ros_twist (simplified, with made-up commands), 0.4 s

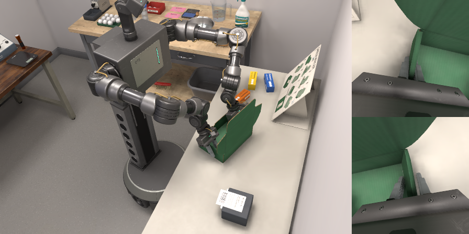R 566 -63 36, 50 -8 -86, -12 -99 2, 33. L 595 170 26, 47 -4 -88, -13 -99 -2, 9. Base. Camera 1085 -849 1292, -48 50 -72, 79 61 -11

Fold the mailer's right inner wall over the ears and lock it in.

right_twist: {linear: {x: 0.000, y: -0.002, z: -0.006}, angular: {x: -0.01, y: 0.00, z: -0.01}}
right_gripper: {position: 0.024}
left_twist: {linear: {x: 0.000, y: 0.000, z: 0.000}, angular: {x: 0.00, y: 0.00, z: 0.00}}
left_gripper: {position: 0.008}
cmd_vel: {linear: {x: 0.000, y: 0.000}, angular: {z: 0.000}}
